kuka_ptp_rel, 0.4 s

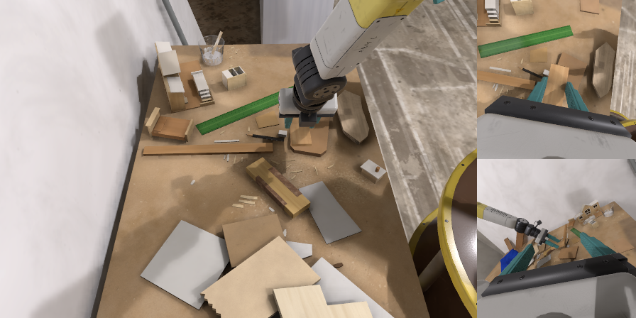R joints 37 29 -1 112 67 82 57, 559 -218 286, 38 90 -23, 82 -44 -37, 110. L joints 2 34 -3 119 58 15 75, 608 104 85, 32 -32 -89, -71 -71 0, 44. Camera 239 635 714, 48 -43 -77, -70 -72 -3

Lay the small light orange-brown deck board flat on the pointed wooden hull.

L: PTP_REL {A1 -7.50, A2 0.95, A3 5.64, A4 2.62, A5 5.82, A6 -8.70, A7 3.95}
L: GRIP(33.9)
